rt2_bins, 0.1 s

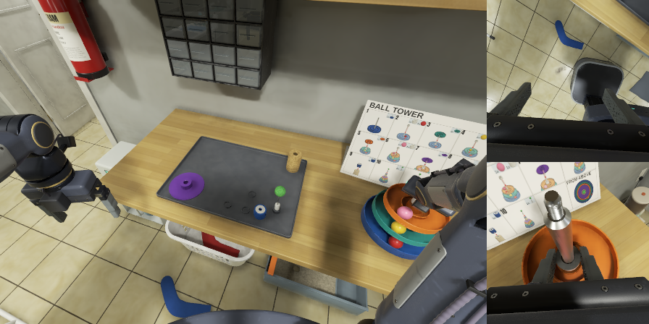R 429 -526 164, 44 -51 -74, -76 -65 0, 36. L 327 353 250, 0 0 -100, 9 -100 0, 110. Base. Head 0 45. Camera 53 -1 691, 71 0 -71, 0 -100 0

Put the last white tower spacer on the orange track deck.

0 128 128 128 128 128 128 135 128 128 128 128 128 128 0 128 128 128 128 128
